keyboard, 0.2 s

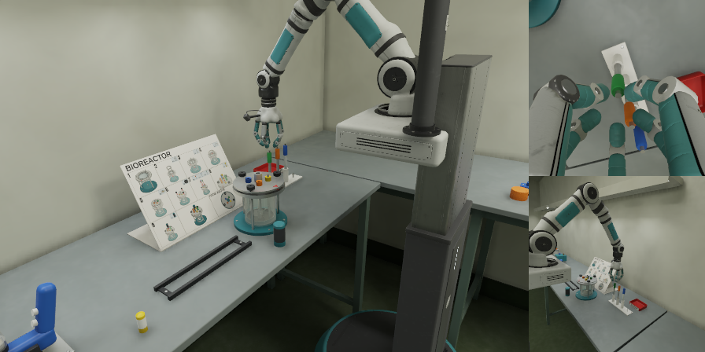R 5 456 1458, -1 100 0, 40 1 92, 36, tips 0 -26 146, 25 -8 146, 15 21 146, -15 21 147, -25 -8 147. Base. Camera 673, -1 38 92, 100 4 0

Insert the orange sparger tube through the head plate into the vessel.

> d5 w20 q1 x1
